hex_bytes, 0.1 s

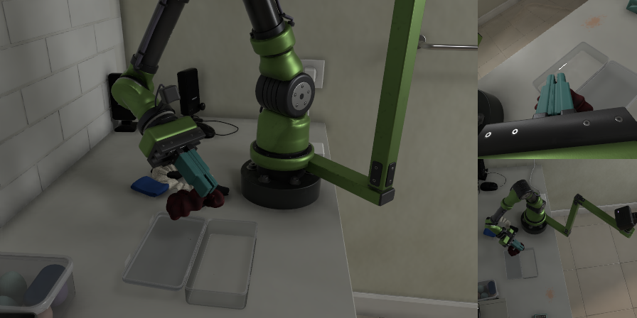R -51 324 601, 61 58 -54, -67 0 -74, 3. Camera 436, 0 42 91, 100 -1 0

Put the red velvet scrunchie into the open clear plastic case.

85B8248C08A17F9781FFF
